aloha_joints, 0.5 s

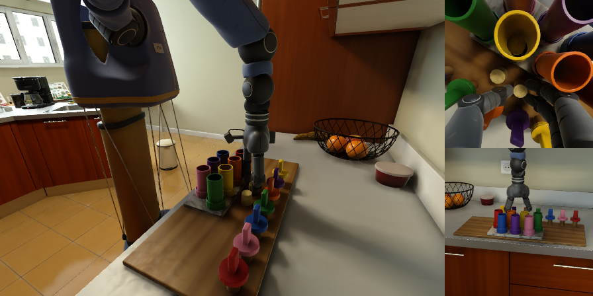R joints -52 124 16 111 -46 5 33, 623 -551 52, 0 -1 -100, -18 98 -1, 20, tips 0 -22 177, 15 21 178, -15 20 178. Torso joints 845. Base. Camera 617 -1074 365, -15 92 -37, 99 15 -2
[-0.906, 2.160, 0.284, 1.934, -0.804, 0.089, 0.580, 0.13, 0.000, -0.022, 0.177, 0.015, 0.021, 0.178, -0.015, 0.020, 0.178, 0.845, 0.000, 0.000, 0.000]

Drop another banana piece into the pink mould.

[-0.758, 2.122, 0.269, 1.987, -0.908, 0.134, 0.639, 0.02, 0.000, -0.017, 0.175, 0.015, 0.017, 0.177, -0.015, 0.016, 0.177, 0.844, 0.000, 0.000, 0.000]
